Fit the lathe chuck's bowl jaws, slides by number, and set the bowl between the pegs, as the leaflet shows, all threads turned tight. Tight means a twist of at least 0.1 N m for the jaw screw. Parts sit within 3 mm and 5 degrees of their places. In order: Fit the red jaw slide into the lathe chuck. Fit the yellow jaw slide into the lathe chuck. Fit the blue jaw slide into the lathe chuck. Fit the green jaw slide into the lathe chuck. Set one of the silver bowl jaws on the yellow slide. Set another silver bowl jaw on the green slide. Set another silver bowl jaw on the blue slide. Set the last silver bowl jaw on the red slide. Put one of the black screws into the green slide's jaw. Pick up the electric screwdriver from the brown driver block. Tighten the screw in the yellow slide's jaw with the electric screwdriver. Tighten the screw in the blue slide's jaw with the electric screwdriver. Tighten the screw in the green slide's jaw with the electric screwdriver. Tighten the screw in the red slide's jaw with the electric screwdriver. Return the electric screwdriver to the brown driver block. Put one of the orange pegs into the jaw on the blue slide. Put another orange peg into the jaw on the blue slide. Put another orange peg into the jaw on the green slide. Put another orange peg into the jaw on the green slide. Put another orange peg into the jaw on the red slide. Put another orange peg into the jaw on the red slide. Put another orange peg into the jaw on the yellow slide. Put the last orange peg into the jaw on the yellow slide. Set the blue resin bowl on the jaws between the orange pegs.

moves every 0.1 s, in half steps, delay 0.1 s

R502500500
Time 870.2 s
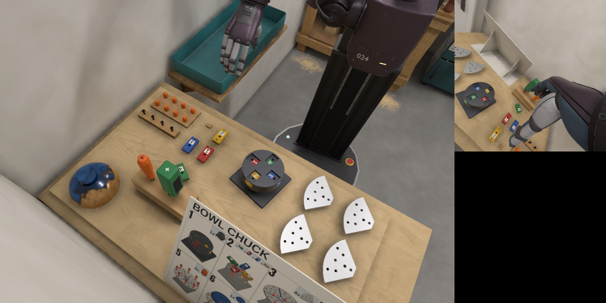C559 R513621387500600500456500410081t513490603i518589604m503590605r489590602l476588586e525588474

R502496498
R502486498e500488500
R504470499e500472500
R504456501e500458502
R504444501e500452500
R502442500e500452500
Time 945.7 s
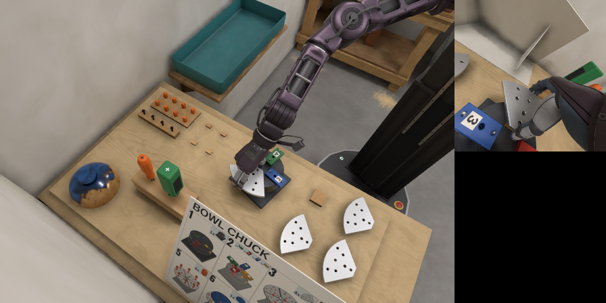C559 R519687344500600499428499431076t513496604i520585605m505585605r491535547l482535543e573615409

R504500501t500497500i501503500m500503500
Rt500496500m500503500
Ri500503499
Ri500501500r500500501l500499501
Rt500499500r500499503l500498504
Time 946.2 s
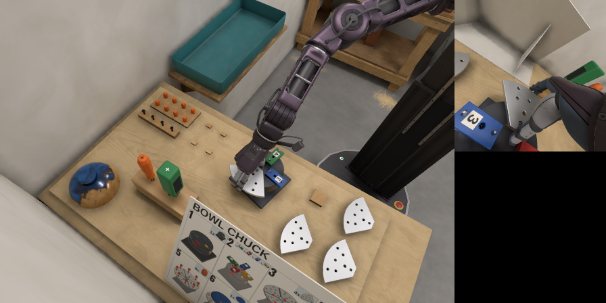C559 R519688344500600499428499431081t513491604i521589604m505589605r491535547l482535543e573616409

Ri500501500
Rr500498503
R504494501i499499500r500499504
R504478501l501500501
R510462499500496500500t500499500i500501500m500501500r500501503l501500501
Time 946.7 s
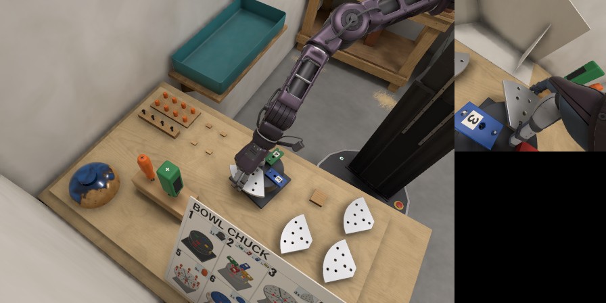C559 R519687344500600499428499431081t513490603i520588605m505589605r491533552l481533547e573616409

R525456495500486500500i500503499r500500502l500500501e487464521
R544462490500474500500l500500501e489464525
R558474485500464500500r500500501l500500501e491474525
R567486483500460500500l500500501
R571494483500456500500l500500501
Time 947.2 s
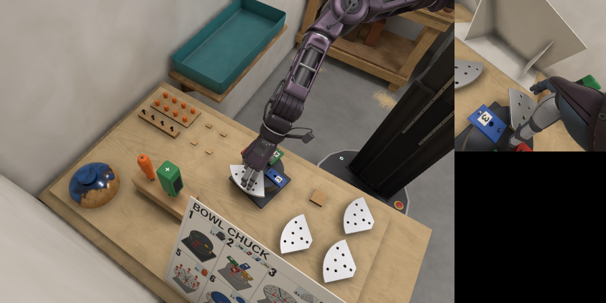C559 R525680342500600499439499421081t513489603i520589604m505590605r492533555l482533548e571608414

R573498481500456500500
R573502483500456500500
R573504483500456498500l501500501
R573506483500456500500
R571506481500456500500
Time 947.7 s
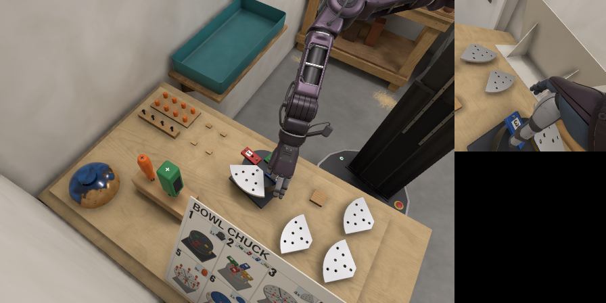C559 R542679338500600499471499404081t513489603i520589604m505590605r492534556l482533549e570609418

R573508481500456500500
R571510481500456498500
R573512483500456500500e506518489
R573512483498456500500e506518485
R571512481498456500500
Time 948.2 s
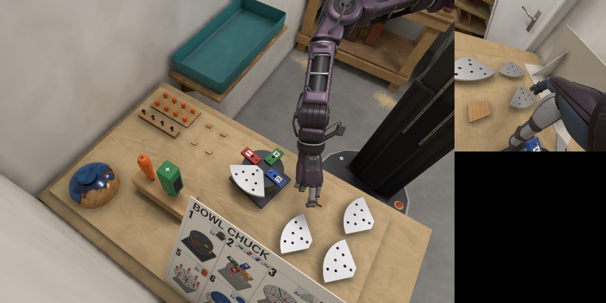C559 R558682334501600499507499400081t513489603i520589604m505590605r492534556l482533550e571614416

R571514481500456500500
R573516481500456500500
R571516483500456500500
R571518483500456500500
R571520483500456500500
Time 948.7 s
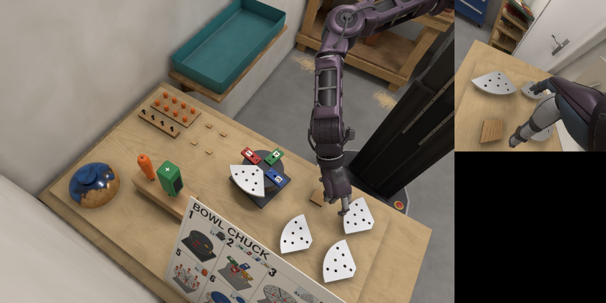C559 R575685329501600499543498410081t513489603i520589604m505590605r492534556l482533550e574619411

R571520481500458500500
R573524481500456500500
R571526481500456500500
R567528484500460500500e530520454
R550526488500470500500
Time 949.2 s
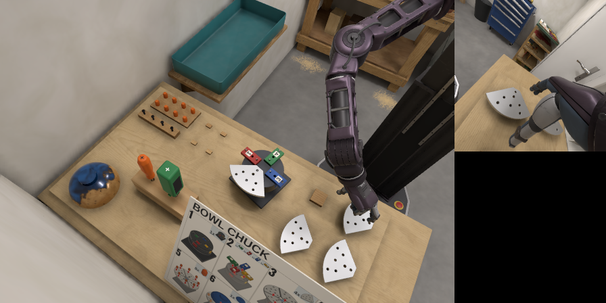C559 R592691325501600499572498431081t513489603i520589604m505590605r492534556l482533550e579626401

R535524493500480500500
R519518496500490500500
R510508497500494500500
hold
hold
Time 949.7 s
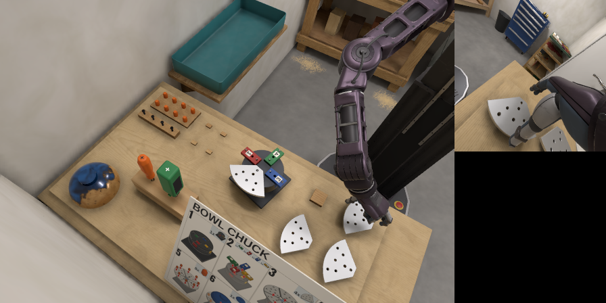C559 R599696323502600499583498444081t513489603i520589604m505590605r492534556l482533550e584629395

hold
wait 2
R504514499500500502500
R504532497
R507546495
R505546495
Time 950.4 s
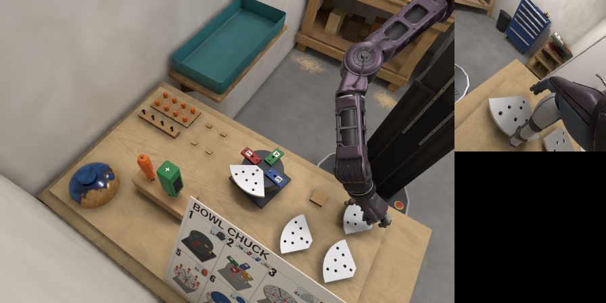C559 R599700322501600499583498444081t513489603i520589604m505590605r492534556l482533550e586631394

R504540497
R502528500t500505501i500493501m500495500
R502516500
Rt500505501i500494501m500495500
Rt500502501i500499500m500495500
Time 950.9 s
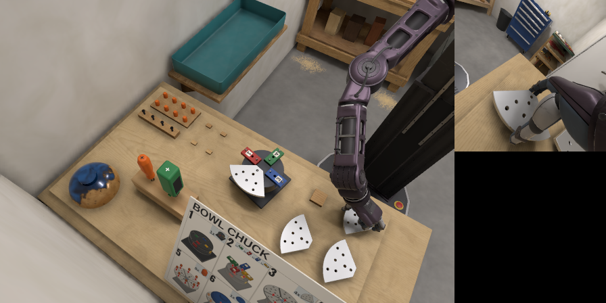C559 R599707322501600499583498444081t513492604i520584605m505586605r492534556l482533550e590636391

Rm500495500
Rt500509502i500496501m500498500
Rt501519503i500492502m500495501r500500498l500500498
Rt501528502i500488502m500490500
Ri499486502m500488500r500500497
